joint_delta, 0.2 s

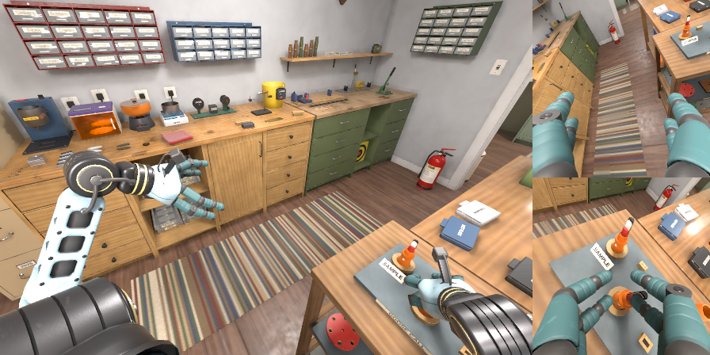R joints 29 24 -41 118 10 -86 105, 538 -90 980, 71 9 -70, 42 -85 31, 21, tips 19 -18 131, 19 19 131, -19 19 130, -19 -19 131. L joints -24 35 68 140 -96 87 -126, 364 413 1133, 81 -20 -55, -44 -83 -35, 112, tips 19 66 131, 19 -66 131, -19 -66 131, -19 66 131. Torso joints 727. Base. Camera 118 55 1446, 67 49 -57, 59 -81 0

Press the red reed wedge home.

R493500501482505522500499i500500500m500500502r500500500 L501506495498497498505500 T499 B500500500
